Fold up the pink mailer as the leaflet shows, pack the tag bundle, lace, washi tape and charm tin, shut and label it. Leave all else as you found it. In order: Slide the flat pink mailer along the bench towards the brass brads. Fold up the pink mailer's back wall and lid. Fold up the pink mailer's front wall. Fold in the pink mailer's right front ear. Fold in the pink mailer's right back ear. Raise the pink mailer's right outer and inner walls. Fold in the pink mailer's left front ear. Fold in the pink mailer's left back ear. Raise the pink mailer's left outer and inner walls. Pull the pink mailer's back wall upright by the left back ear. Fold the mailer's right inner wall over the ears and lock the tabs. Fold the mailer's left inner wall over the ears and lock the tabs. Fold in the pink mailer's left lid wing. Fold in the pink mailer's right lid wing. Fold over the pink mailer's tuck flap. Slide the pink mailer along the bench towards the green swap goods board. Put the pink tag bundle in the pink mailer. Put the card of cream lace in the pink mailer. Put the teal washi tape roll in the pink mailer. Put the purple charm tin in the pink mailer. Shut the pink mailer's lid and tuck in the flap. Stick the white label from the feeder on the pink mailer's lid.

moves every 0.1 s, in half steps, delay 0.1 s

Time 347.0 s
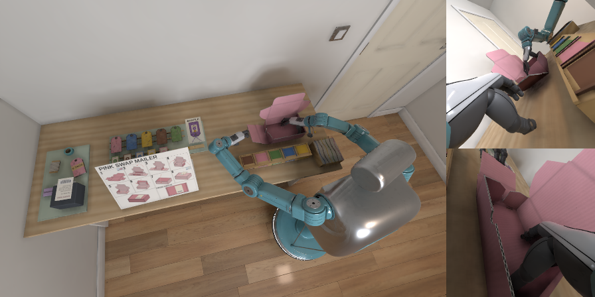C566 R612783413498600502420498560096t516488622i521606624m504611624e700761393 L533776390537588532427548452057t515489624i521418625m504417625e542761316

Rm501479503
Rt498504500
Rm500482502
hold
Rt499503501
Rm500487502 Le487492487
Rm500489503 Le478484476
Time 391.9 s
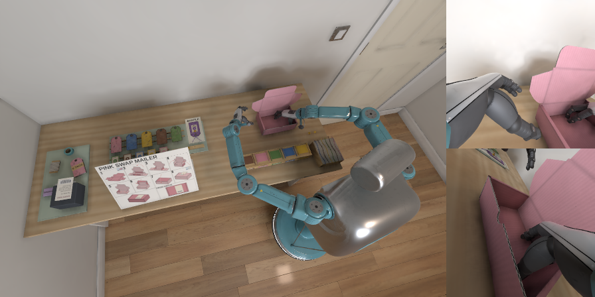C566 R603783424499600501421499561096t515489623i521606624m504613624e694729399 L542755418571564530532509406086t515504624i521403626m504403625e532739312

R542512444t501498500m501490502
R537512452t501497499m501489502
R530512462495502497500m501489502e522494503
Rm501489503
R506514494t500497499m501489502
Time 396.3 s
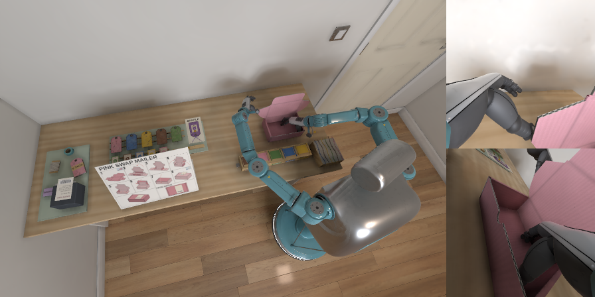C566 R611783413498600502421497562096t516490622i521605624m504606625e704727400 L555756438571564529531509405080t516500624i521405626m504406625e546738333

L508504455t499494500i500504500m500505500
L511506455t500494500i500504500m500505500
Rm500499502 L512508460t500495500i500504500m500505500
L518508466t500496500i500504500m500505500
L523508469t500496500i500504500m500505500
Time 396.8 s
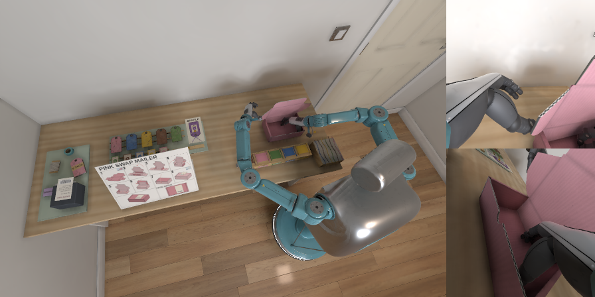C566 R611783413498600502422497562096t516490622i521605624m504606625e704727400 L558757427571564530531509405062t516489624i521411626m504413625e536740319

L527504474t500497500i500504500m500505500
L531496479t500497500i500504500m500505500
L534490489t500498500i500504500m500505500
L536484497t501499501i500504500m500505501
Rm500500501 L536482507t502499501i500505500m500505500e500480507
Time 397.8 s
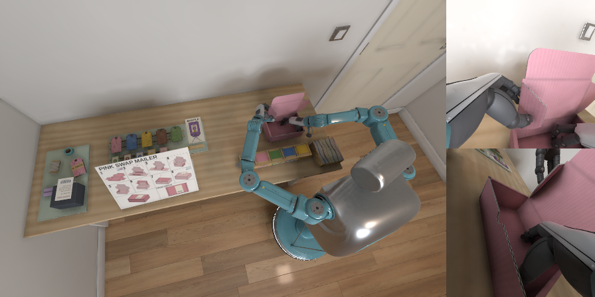C566 R611783413498600502422497562096t515490622i521605624m504606625e704727400 L573751423571564529531509405036t513477624i521424626m504429625e533736315

L516502516t502501500i500506500m500505500
L513504516i500506500m500505500
L512506515i500506500m500505500
Rm500500501 L508506513i500506500m500505500
L505506511i500506500m500505500
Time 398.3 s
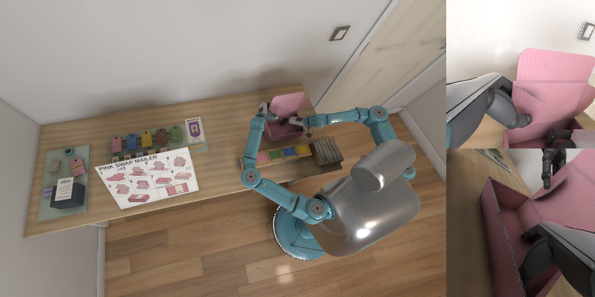C566 R611783413498600502421497562096t515490622i521605624m504606625e704727400 L577751426571564529531509405028t513478624i521433626m504436625e535735319

L504504508i500506500m500505500
L504504508i501506500m500505500
L504504505i501506500m500505500
L503506502i500506500m500506500
L500506500i500506500m500506500
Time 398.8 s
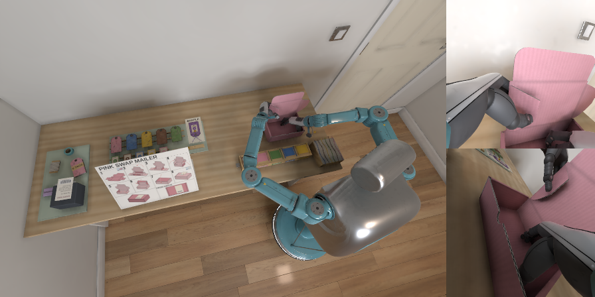C566 R611783413498600502422497562096t515490622i521605624m504606625e704727400 L578751427571564529531509405020t514478624i521442626m504444626e536735320

L501506498i500507500m500501500
L501504498t502485497i499508496m500503497
L501504498t503473493i498514493m500507496
Lt504464487i498518489m501510494
Lt503474490i499516491m501509495
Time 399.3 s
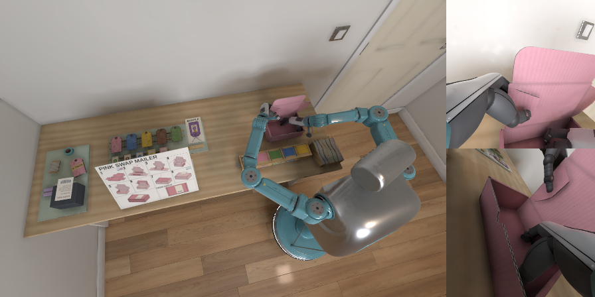C566 R611783413498600502422497562096t516490622i521605624m504606625e704727400 L579752426571564529531509405004t515468623i520450624m504449624e535735319

Lt502480493i500515493m501510496
Lt501484495i499514495m500509497
hold
Lt502481493i501514493
Lt502482494i499513494
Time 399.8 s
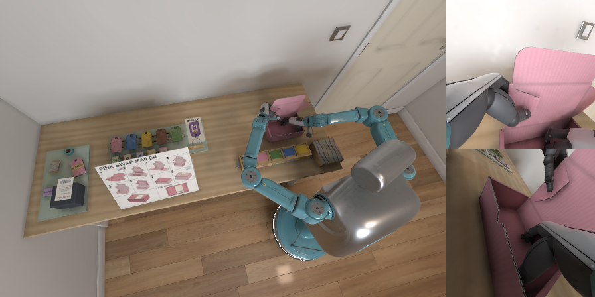C566 R611783413498600502422497562096t516490622i521605624m504606625e704727400 L579752426571564530531509405003t515469623i520451625m505450625e535735319

L498504503
Lt502478492i502515493m500508495
Lt503475490i502517491m500509494
Lt503472489i501519490m501510494
Lt502475490i499516492m502509495
Lt502477492i499513493m502508496
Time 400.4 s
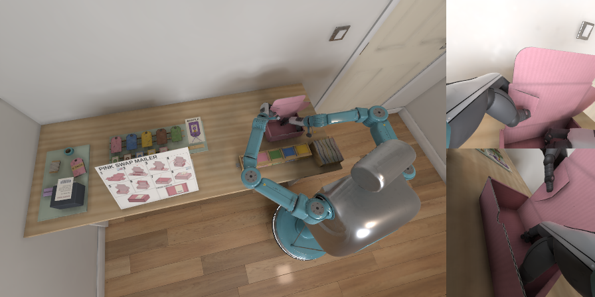C566 R611783413498600502422497562096t516490622i521605624m504606625e704727400 L579752426571564530531509405003t514469623i521452624m503450624e535735319

Lt501482493i499511494m500507496
Lt501480493i500513494m500508496
Lt502477491i502516492m501509495
Li500515493m501509495
Lt500482494i499511495m500508496
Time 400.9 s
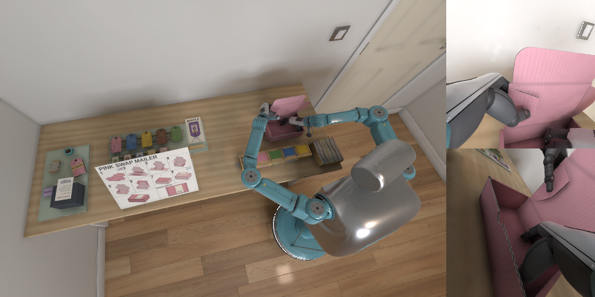C566 R611783413498600502422497562096t516490622i521605624m504606625e704727400 L579752426571564529531509405003t514468623i521451624m504450625e535735319

Rm499500502
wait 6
Rm499500501
hold
Rt501502501
Rm500500501
hold
hold
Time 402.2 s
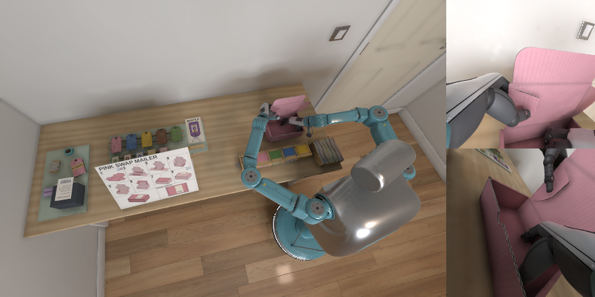C566 R611783413498600502422497562096t516490623i521605624m504606625e704727400 L579752426571564530531509405003t514469623i521451624m503450625e535735319

hold
Rm500501500
hold
hold
Rt501502500m499501501
Lt499482494
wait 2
Rm499500502 Lm502508495
Lt500478492i499513494m502509495
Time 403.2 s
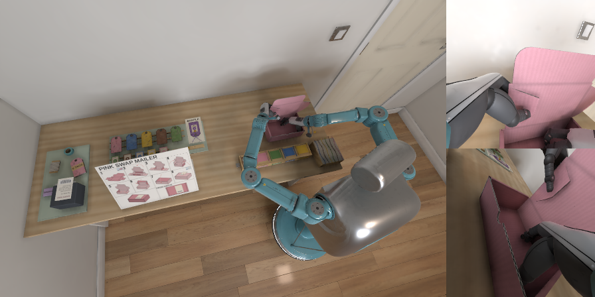C566 R611783413498600501421498562096t516491622i521605624m504607625e704727400 L579752426571564530531509405003t514469623i521451624m503450625e535735319

Lt499480493i499511494
Lt499481493i497509495m499508495
Lt499478492m499508495
Lt499477492i497511495m499509495
Rt500508503i500497501m500497501 Lt500486496i500508497m500506497
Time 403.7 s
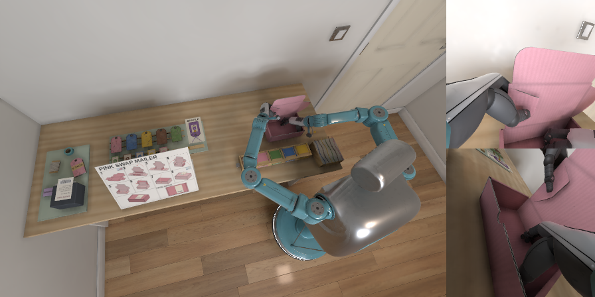C566 R611783413498600502421497562096t515491622i521605624m504607625e704727400 L579752426571564529531509405003t514468623i520450624m505450625e535735319

Rt500506502i500495501m500495500 L493504503t500496499i500503499m500502499
L492504502t500501500i499500500m501500500
Ri500495500m500494500 L490504501t500501500i500499500m500499500
Rm500492501 L487504498t500502500i500498500m500498500
Rm500491501 L479500491t500502499i500498499m500498499
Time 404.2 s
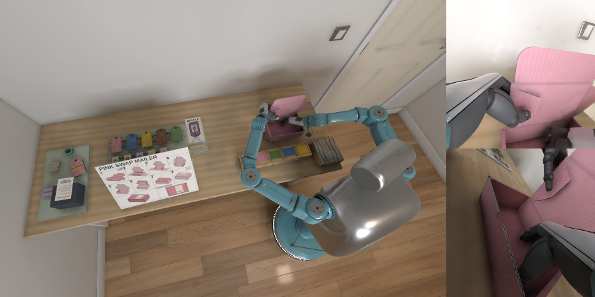C566 R611783413499600501422499562096t515490623i521600625m504606623e704727400 L578752426571564529531509405007t514471624i522449625m504448625e535735319

Rt500517503i500492502m500492502 L471500483t500505500i500492500m500492500
Rt500529503i500485503m500488503 L460500481t500510500i500485499m501486500
R506526499t500531502i500483502m500487502 L453500483t501517500i500476499m501480499
R506522499t501527502i500486502m500489502 L446500488t501518500i499474499m501480499
R503516499t501519501 L438500488t501517501i499479501m500482500e491498484
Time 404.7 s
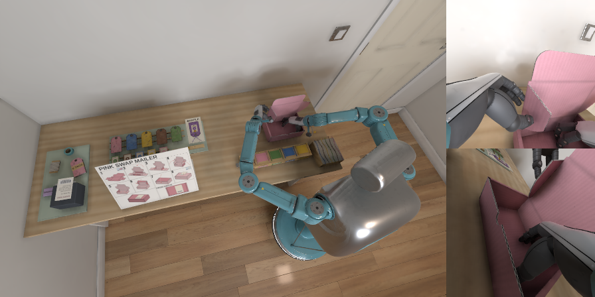C566 R611782413499600500422499562079t515502625i521593627m504599625e704727400 L569751421571564530531509405040t514484624i522429624m505430625e533736314

R502506501t501509500i500495500m500496500 L434492480499502502500t500516501i499484501m499481501
R500490500t501500500i500499500 L437486468t500515500i500487501m499481500
R500454500t500493500i500502499m500499500 L465490448499504504500t500515498i500485500m499481500
R498414499t499487499i500505499 L495496432501508510500m500484500
R505398489499502502500t499486499i500508499m500504500e504440493 L516500422499510512500
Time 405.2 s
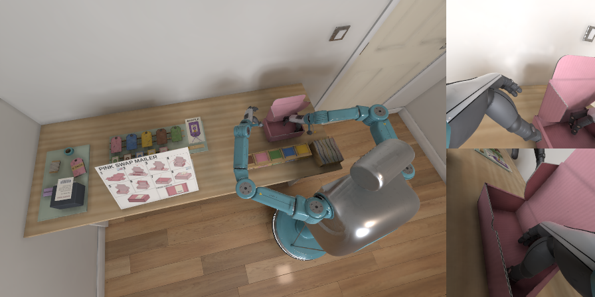C566 R611776413501600499422501562068t516508626i521590627m504594625e703725400 L556749412570566528529510405093t515509624i521401625m504401625e529736306

R506418484i500506499e509452494 L519504436498508511500i500495499
R504460491 L511504469
R501492498 L503502495499502502500
L501502503
hold
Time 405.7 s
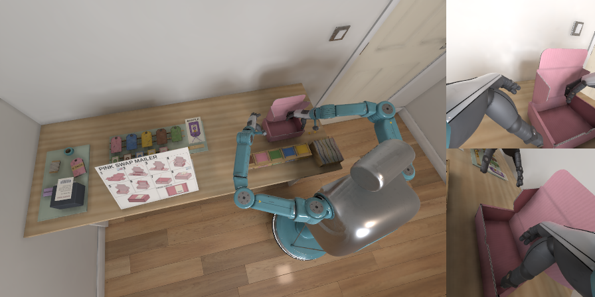C566 R612762411500600499422501563086t515496625i521597625m504597625e705716399 L558750402567570524524511403096t515512623i521394624m504394626e526735296

R500500500
R501498498 L501500498
R504482486498502503500 L509502487499504504500
R511464473497506508500 L517504471501508510500
R513454466497508508500 L523504462501510513500
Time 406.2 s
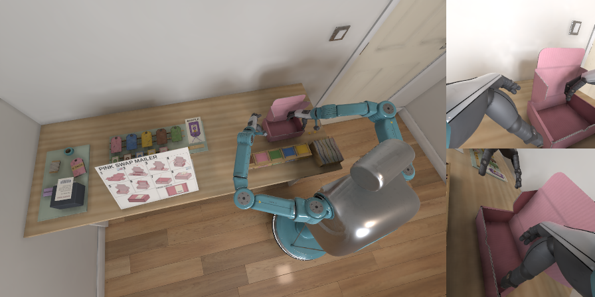C566 R613760409498600498423500564086t515496625i521597625m504597625e705715399 L560750400566571523522511403096t515512623i521394624m504394626e526735295

R516450465496508509500 L526506462499510512500
R526448469493512514500 L531508465499514516500
R538444479491518521500 L534512470498516521500
R544452496491522525500e565494496 L538514475500518522500
R546464514489522527500e571504494 L538516479500518522500
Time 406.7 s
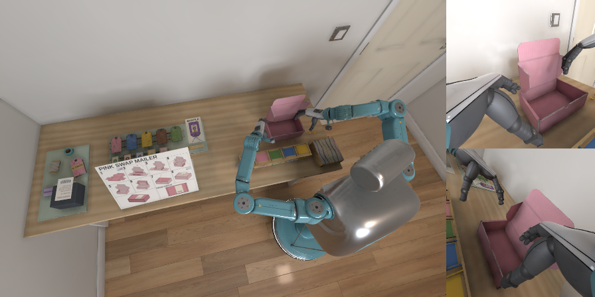C566 R619746402484599494432493573086t515496625i521597625m504597625e714711398 L567752390557581516508514401096t515512623i521394624m504394626e525734290

R547476527488522526500e572514493 L537516484499518523500
R546482535488522526500e570522492 L538514489499518523500
R545484540489522527500e568522488 L539514492499518523500
R546490543489522527500 L536518493497518522500
R545492547487522527500 L536516497498518521500
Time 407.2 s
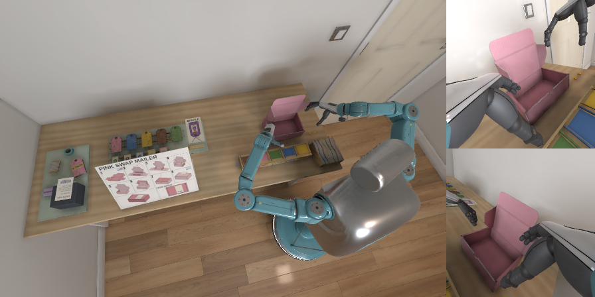C566 R630739410459591490451487586086t515496625i521597625m504597625e732714396 L576757386541591507489513401096t515512623i521394624m504394626e525733293

R544496549488522526500 L534516499500518522500
R544502553489522527500 L534516503499518523500
R540508555489524527500 L533516508499518523500
R534520564489524527500 L532516514500518522500
R526534573491522525500 L527516521500518522500e517488547
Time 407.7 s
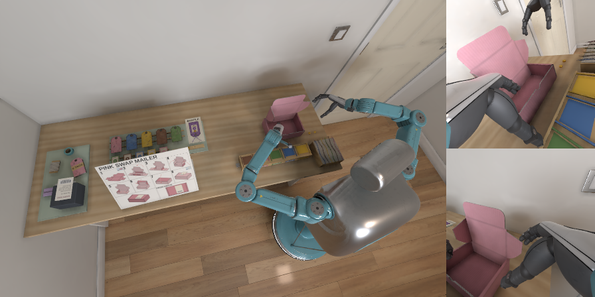C566 R640739423436577492473487595086t515496625i521597625m504597625e747722391 L584761387522598502471508405096t515512623i521394624m504394626e528732302

R514550579490518522500 L519514537500518522500
R502562576493514517500 L511510555498516521500
R494562566496512514500 L501508570499514516500
R494550552496510509500e486522507 L495504576500512514500
R497528529 L492502569502508511500
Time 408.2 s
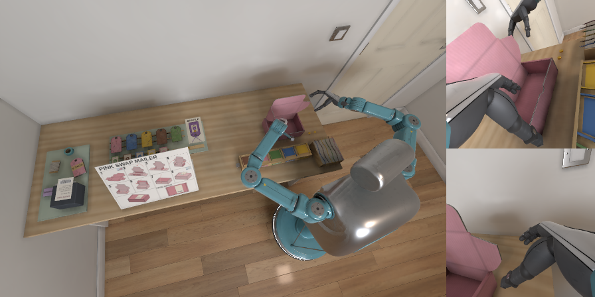C566 R642752442424565497488491599086t515496625i521597625m504597625e749732391 L587764400505600499456501410096t515512623i521394624m504394626e534729318

L493500553502506508500
R500502500 L494500530
L497500512
L499500502
hold
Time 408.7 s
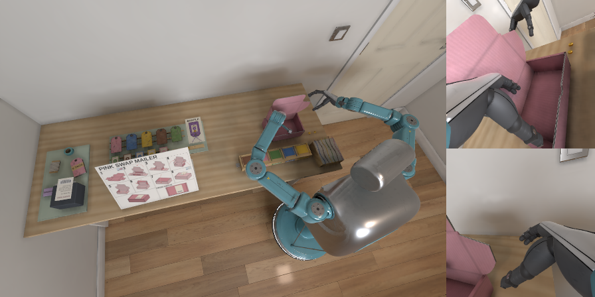C566 R642754444423564498490491599086t515496625i521597625m504597625e748734391 L585764409500600499453499412096t515512623i521394624m504394626e540729327

hold
hold
hold
L501498498
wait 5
L500498500499500502500
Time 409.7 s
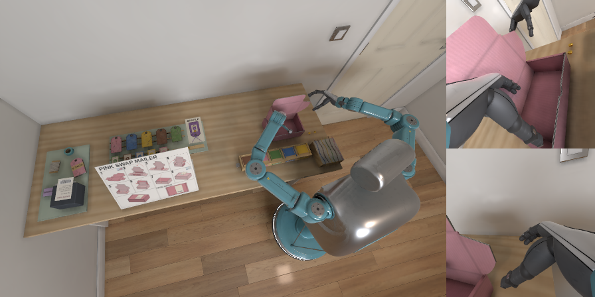C566 R642754444423564498490491599086t515496625i521597625m504597625e748734391 L586764409500600499453499412096t515512623i521394624m504394626e540729327

hold
L500500500
hold
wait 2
L500518500
L501536503
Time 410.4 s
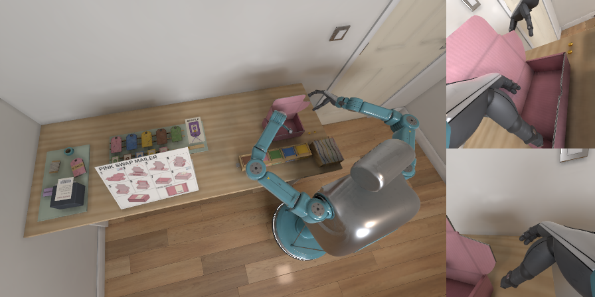C566 R642754444423564498490491599086t515496625i521597625m504597625e748734391 L586764409499600499453498412096t515512623i521394624m504394626e540728327

L501554503
L501560503
L500564500e498524496
L500562500
L500550500
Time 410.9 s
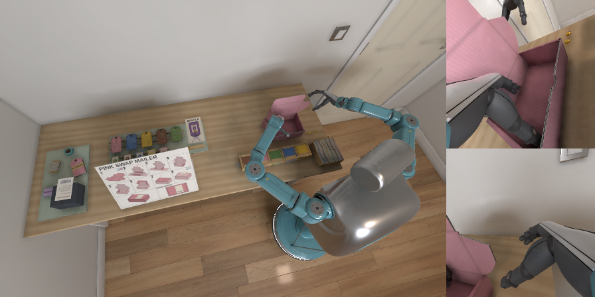C566 R642754444423564498490491599086t515496625i521597625m504597625e748734391 L586777410499600499453498412096t515512623i521394624m504394626e540735326

L500534500
L499528497500502500500
L499532497
hold
hold
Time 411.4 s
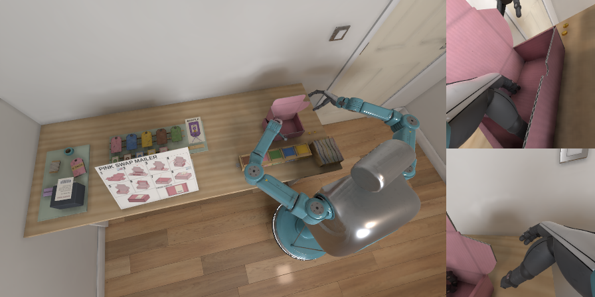C566 R642754444423564498490491599086t515496625i521597625m504597625e748734391 L586783410500600503453503412096t515513623i521394624m504395624e540738325

L499528497m500498501
Lt500499501
Lm499497502
Lt501498501
R496500509 Lm499496502
R492500523
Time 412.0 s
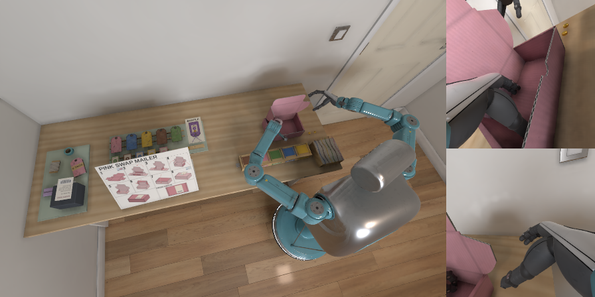C566 R642754444423564498490491599086t515496625i521597625m504597625e748734391 L586783410500600503453503412096t515513623i521394624m504395625e539738325

R481502543 Lt501498500m500495501
R471504565
R461508558
R452510526e452500518
R451510498e462502513 Lm499495501
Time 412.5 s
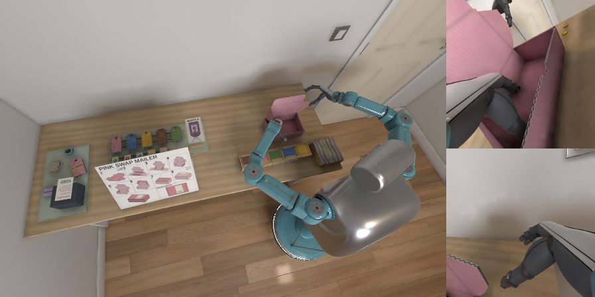C566 R636754455423564497489491599086t515496625i521597625m504597625e739734395 L586783410501600504453504412096t515513622i521394624m504395625e539738324

R459508489e473504508 Lm499494500
R474508492e482506505
R487504498e494502501 Lt501497500
hold
Lt501496500
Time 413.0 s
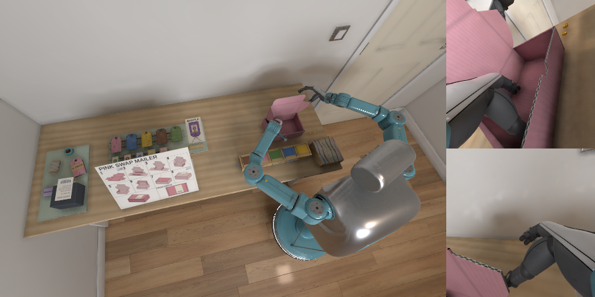C566 R628756453423564498490491599086t515496625i521597625m504597625e732734398 L586783410500600503453503412096t515512622i521394624m504394625e539738324

Lt501496501
hold
hold
R499506504 Lm499494500
R500508507
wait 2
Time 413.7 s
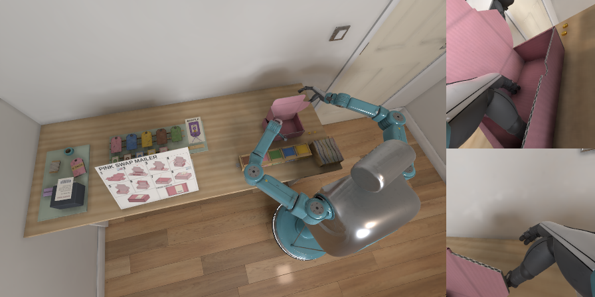C566 R628756453423564498490491599086t515496625i521597625m504597625e732735398 L586783410500600503453503412096t515511622i521394624m504394625e539738325

hold
hold
R501504488t500501500i500497500m500497500 Lm500493500
R505504474t500503500i500495500m500495500
R509504465i500495500m500495500
R509504461t500502499i500495500m500495500
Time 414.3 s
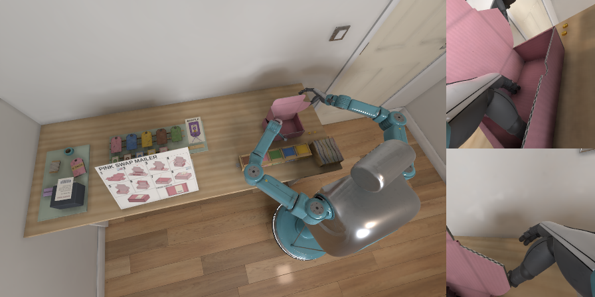C566 R628756449423564498490491599080t515499625i521593625m504594625e734735397 L586783410500600503453503412096t515511622i521394624m504394625e539738325

R503508459t500502499i500495500m500495500 Lm499493500
R498508463t500501499i500495500m500495500
R491506463t500502500i500495500m500495500
R487506462t500503500i500495500m500495500
R482502466t500503500i500495500m500495500e493498503
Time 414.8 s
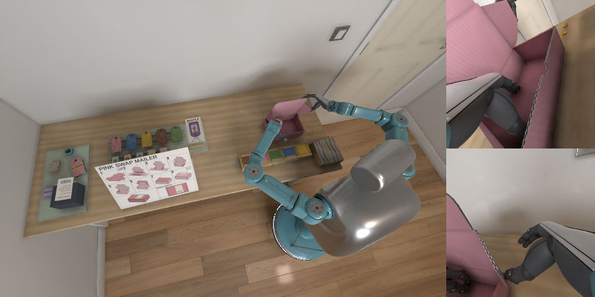C566 R629757439423564498490491599062t515509625i521586625m504587625e738737395 L586783410500600503453503412096t515511622i521394624m504394625e539738325

R477494470t501502500i500495500m500495500e487494506
R469488477t501502500i500495500m500495500e477494509 Lm499492500
R465486484t502503500i500495500m500495500e472494510
R462486492t502503500i500495500m500495500e469494511
R463486497t502503500i500495500m500495500e467494509
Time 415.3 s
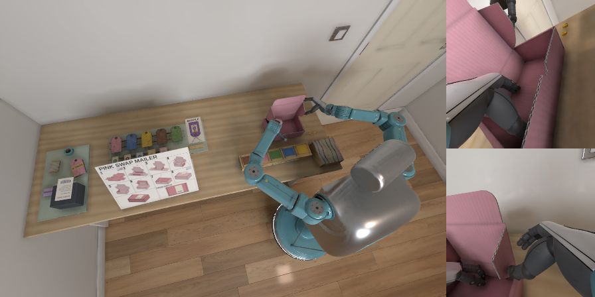C566 R622754432423564498490491599047t513517624i521578625m504579625e734737397 L586783410500600503453503412096t515511622i521394624m504391625e539738325

R467490502t502503500i500495500m500495500e470494509
R472492503t502504500i500495500m500495500e474494507 Lm500499500
R473498504t502504500i500495500m500495500 Lm500502500
R477500506t502504500i500495500m500495500 Lm500504501
R478502507t502499500i500495500m500495500 Lm500506501
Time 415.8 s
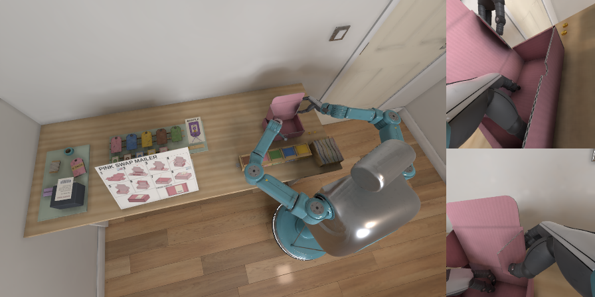C566 R615752431423564498489491599035t513521624i521571625m504572625e727735399 L586783410500600502453502412096t515511622i521394624m504386624e540738325

R482502509i500495500m500495500 Lt502497501m500507502
R483502508i500495500m500495500 Lm500509502
R487504508i500495500m500495500 Lm500510502
R489504505i500495500m500495500 Lm500511502
R492504504i500495500m500495500 Lm501512502
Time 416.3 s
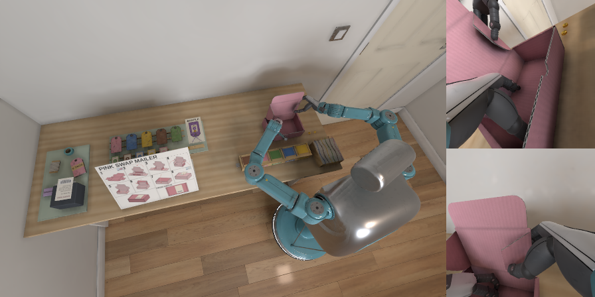C566 R611752433423564498489491599030t514519624i521563625m504564625e722735400 L586783410500600502452502412096t515512622i521394624m504387624e540738325

R493504503i500495500m500495500 Lt502495501m501513503
R494504501i500495500m500495500 Lm501513503
R497504498i500494500m500495500
R498504496i500499500m500495500 Lm500511503
R498504496t501503500i500499499m500499499 Lm500510503
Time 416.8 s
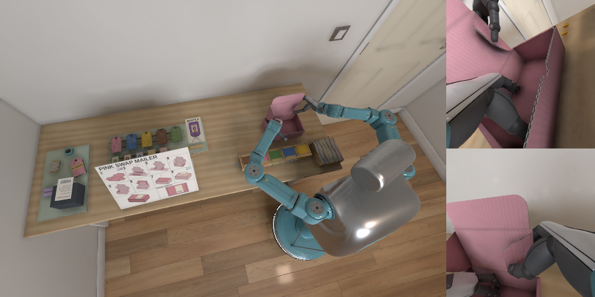C566 R610752432423564498490491599023t514519624i521557626m504557626e721736400 L586783410500600502452502412096t516510623i521394624m504393625e540738325

R497504498t502515498i499492497m500497498 Lt501497501
Rt503528493i499483493m500493496
Rt504534489i499478490m500489495 Lt500496501
Rt503525491m500490495
Rt502517495i499484493m500492497
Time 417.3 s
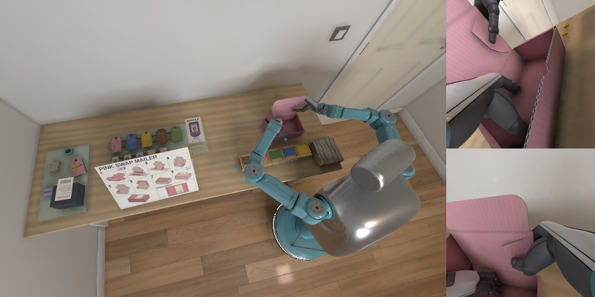C566 R610752431423564498490491599003t515533622i519550623m504552623e721736400 L586783410500600503452503412096t516511623i521394624m504394625e540738325

Rt501513496i500485494m501494498
Rt502514496i500486494
Ri499487494
hold
R497502501t501520492m500494497
Rt501524491i494487493
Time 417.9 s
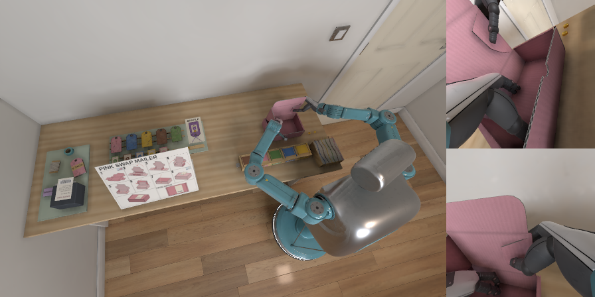C566 R610752432423564498490491599003t516531623i526548624m505550624e721736400 L586783410500600503452503412096t516511623i521394624m504394625e540738325

Rt502527489i493485492m500492496
Rt502525490i495484491
Rt502517494i499487493m501494496
Rt502515495i498488494
Rt502516495i500487494
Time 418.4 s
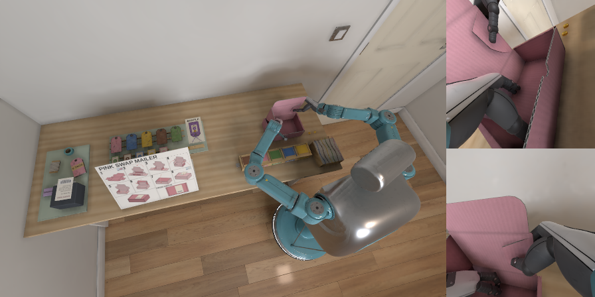C566 R610752431423564498489491599003t514532623i518549624m504551624e721736400 L586783410500600503452503412096t516510623i521394624m504394625e540738325

Rt503520493i502485493m500493496 Lt500496500
Rt503523491i502483492m500492496 Lt500497500
Rt504525490i501482491m500491495
Rt503522492i499485492m501492496
Rt503525490i498483491m501491495
hold
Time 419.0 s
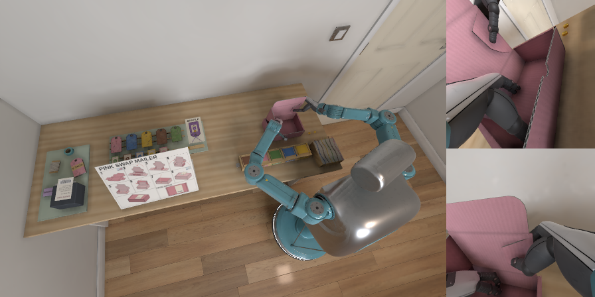C566 R610752431423564498490491599003t514531623i521548624m504550624e721736400 L586783410500600503452503412096t516510622i521394624m504394625e540738325

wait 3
R501504506t502520493i498486493m501493496
R506502506t501508498i499495498m501497499
R508502506t500499500i500501500m500501500 Lt499497500
R514502504500502500500i500501500m500501500 Lm500509502
R531502501t499498499i500501499m500502499
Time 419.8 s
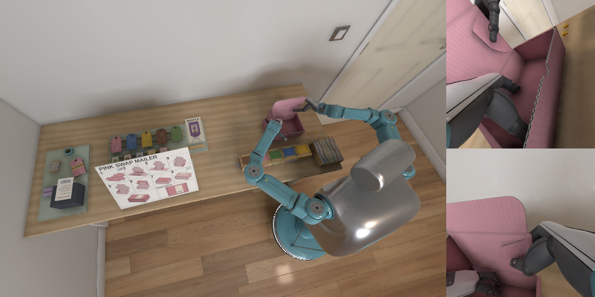C566 R611752431423564498489491599006t515530623i521550625m503552624e722736400 L586783410500600503452503412096t516510622i521394624m504394625e540738325

R547500498i500502499m500502499e549494492
R563500503t500496500i500505500m500505500e562492486
R572498512t501490501i500516500m500514500e568492481
R579486514504500498500i500520500m500517501e574488475
R577472515509500497500t501494501i499516500m501513501e570482474
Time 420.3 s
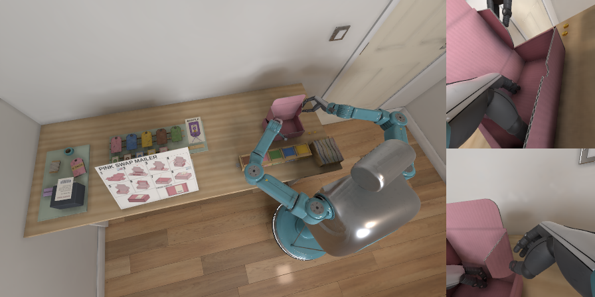C566 R626751432423564499490490599024t515523623i522562625m503562624e735735397 L586783410500600503453503412096t515510622i521394624m504394625e540738325

R547460509520500492500t500500501i499506501e539478485 Lt500498501
R508454506529502488500t500503501e503478499 Lm500508503
R484450502535502487500
R477452499536502486500
R476452501536502486500
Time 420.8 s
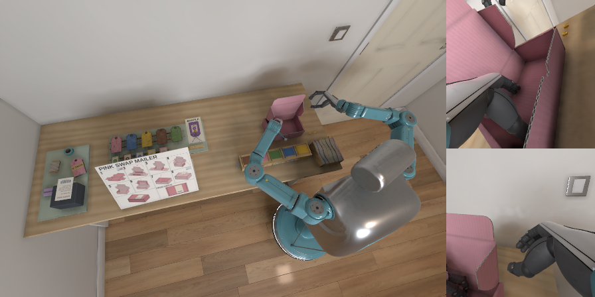C566 R633740434429568515490468594035t515521625i521572626m504572625e742730394 L586783410500600503453503412096t515510622i521394624m504394626e540738325

R474454499536502486500
R474454499535502487500 Lm501507501
R476456501535502487500
R480464501531502489500e474478507
R484472502524502492500
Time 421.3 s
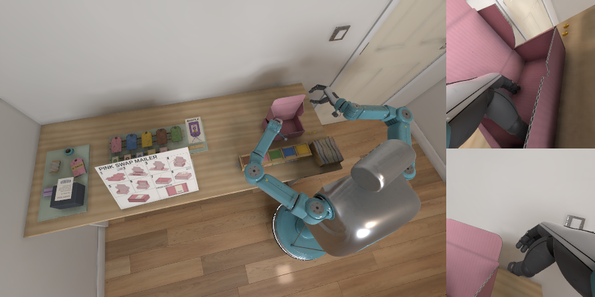C566 R627727434438568539486441580035t515522625i521572626m504572625e734725397 L586783410500600503453503412096t515510622i521394624m504394625e540738325

R490484501 Lm500507502
R496496502504500498500
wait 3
Lm500507502
hold
Lm500506502
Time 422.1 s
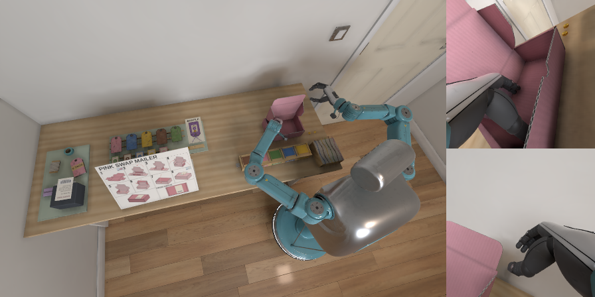C566 R626724434440566545485435575035t515522625i521572626m504572625e731722398 L586783410500600503453503412096t515510623i521394624m504394625e540738325

R486506500497500501500
R468512498494500498500
R448514494494500498500
R441512492
R443510491e445496507 Lt501498500
